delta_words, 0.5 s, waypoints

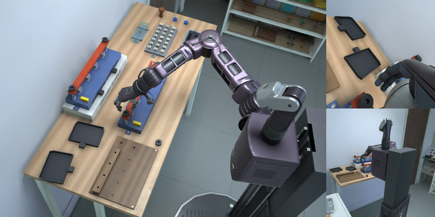R -56 1154 839, 0 100 0, -100 0 -5, 36, tips 12 15 104, 20 64 105, 5 64 105, -9 34 54, -18 33 48. Base. Camera 1284, 7 80 59, 100 -8 0

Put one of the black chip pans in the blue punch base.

R right 4 up 2 near 2 tipaway 0 close 1t500499500i500500500m500501500r500500501l500500502 B517485519
